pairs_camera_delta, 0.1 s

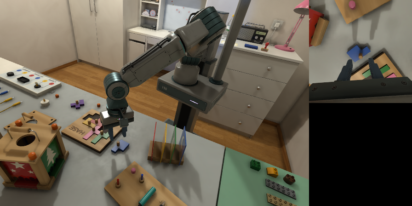R -144 127 648, -11 80 59, -86 22 -45, 40. Base. Camera 560, 10 -81 -58

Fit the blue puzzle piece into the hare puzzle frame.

position x=+0 y=+8 z=+5 rotation rx=-0.1 ry=+0.5 rz=+0.3 | base forward=+0 left=+0 turn_left=+0.0
